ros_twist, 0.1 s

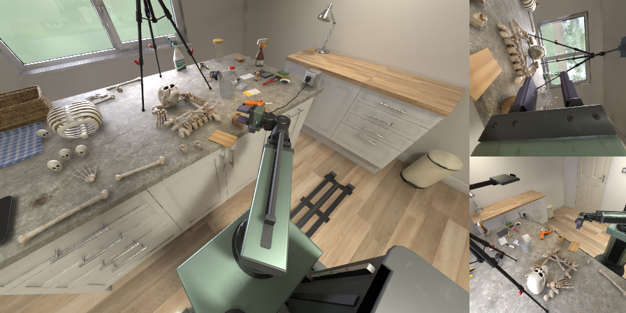R 465 -276 1109, 91 42 0, 0 0 100, 42. Base. Camera 15 121 1515, 51 -41 -76, -63 -78 0

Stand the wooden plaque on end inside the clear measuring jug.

twist: {linear: {x: 0.000, y: 0.001, z: -0.029}, angular: {x: 0.00, y: 0.00, z: 0.00}}
gripper: {position: 0.042}
cmd_vel: {linear: {x: 0.000, y: 0.000}, angular: {z: 0.00}}
